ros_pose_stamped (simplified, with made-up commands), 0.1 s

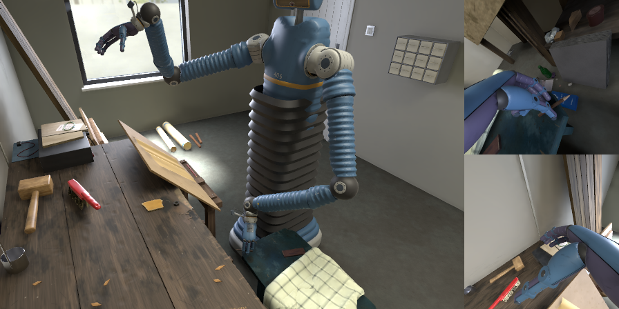R 793 -297 1341, 65 41 -64, 47 -88 -8, 116, tips 15 -27 139, 23 111 142, 6 111 142, -11 112 137. L 413 186 379, 3 -3 -100, -62 -79 1, 23, tips 15 -20 144, 24 -59 142, 6 -59 142, -9 -32 71. Camera 1142 1066 1569, -51 -71 -48, -81 58 1
right_pose: {position: {x: 0.7930, y: -0.2972, z: 1.3412}, orientation: {x: -0.882, y: -0.203, z: -0.403, w: 0.138}}
right_gripper: {position: 0.1162}
right_thumb: {thumb_x: 0.0150, thumb_y: -0.0270, thumb_z: 0.1387}
right_index: {index_x: 0.0230, index_y: 0.1107, index_z: 0.1422}
right_middle: {middle_x: 0.0061, middle_y: 0.1110, middle_z: 0.1421}
right_ring: {ring_x: -0.0105, ring_y: 0.1115, ring_z: 0.1375}
left_pose: {position: {x: 0.4133, y: 0.1859, z: 0.3787}, orientation: {x: 0.945, y: -0.326, z: 0.017, w: 0.012}}
left_gripper: {position: 0.0234}
left_thumb: {thumb_x: 0.0150, thumb_y: -0.0204, thumb_z: 0.1444}
left_index: {index_x: 0.0239, index_y: -0.0587, index_z: 0.1419}
left_middle: {middle_x: 0.0063, middle_y: -0.0589, middle_z: 0.1423}
left_ring: {ring_x: -0.0090, ring_y: -0.0317, ring_z: 0.0705}

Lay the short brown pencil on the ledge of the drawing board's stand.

right_pose: {position: {x: 0.7931, y: -0.2973, z: 1.3411}, orientation: {x: -0.882, y: -0.203, z: -0.403, w: 0.138}}
left_pose: {position: {x: 0.4169, y: 0.1816, z: 0.3855}, orientation: {x: 0.944, y: -0.327, z: 0.032, w: -0.032}}
left_gripper: {position: 0.0233}
left_thumb: {thumb_x: 0.0150, thumb_y: -0.0214, thumb_z: 0.1444}
left_index: {index_x: 0.0239, index_y: -0.0588, index_z: 0.1419}
left_middle: {middle_x: 0.0063, middle_y: -0.0590, middle_z: 0.1423}
left_ring: {ring_x: -0.0090, ring_y: -0.0317, ring_z: 0.0700}
